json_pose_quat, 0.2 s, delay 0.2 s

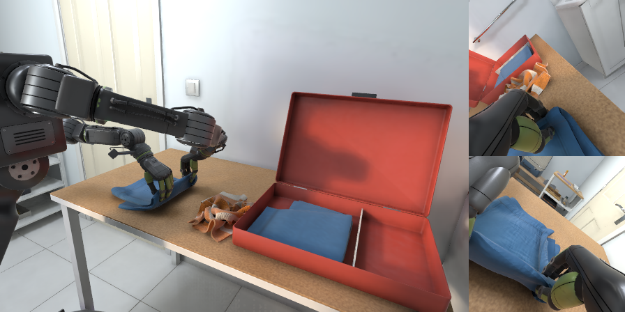R 512 -213 51, -1 7 -100, 6 100 7, 8, tips 19 36 125, 21 58 125, 4 61 125, -13 59 122, -27 56 110. L 331 -222 51, 0 -7 -100, -1 100 -7, 2, tips 15 -42 122, 21 -60 126, 4 -59 126, -13 -56 123, -28 -55 110. Base. Camera -293 -843 501, 84 44 -33, 48 -88 4
{"right": {"position": [0.512, -0.213, 0.051], "rotation": [0.007, -0.030, -0.999, -0.036], "gripper": 0.008, "thumb": [0.019, 0.036, 0.125], "index": [0.021, 0.058, 0.125], "middle": [0.004, 0.061, 0.125], "ring": [-0.013, 0.059, 0.122], "little": [-0.027, 0.056, 0.110]}, "left": {"position": [0.331, -0.222, 0.051], "rotation": [0.001, -0.005, 0.999, -0.035], "gripper": 0.002, "thumb": [0.015, -0.042, 0.122], "index": [0.021, -0.060, 0.126], "middle": [0.004, -0.059, 0.126], "ring": [-0.013, -0.056, 0.123], "little": [-0.028, -0.055, 0.110]}, "base": [0.000, 0.000, 0.000]}

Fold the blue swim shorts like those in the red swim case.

{"right": {"position": [0.518, -0.213, 0.052], "rotation": [0.003, -0.031, -0.999, -0.036], "gripper": 0.000, "thumb": [0.016, 0.042, 0.123], "index": [0.020, 0.054, 0.124], "middle": [0.004, 0.059, 0.125], "ring": [-0.013, 0.059, 0.121], "little": [-0.027, 0.055, 0.110]}, "left": {"position": [0.327, -0.222, 0.051], "rotation": [0.000, -0.004, 0.999, -0.036], "gripper": 0.000, "thumb": [0.018, -0.065, 0.111], "index": [0.020, -0.042, 0.119], "middle": [0.004, -0.051, 0.122], "ring": [-0.012, -0.053, 0.122], "little": [-0.027, -0.055, 0.110]}}
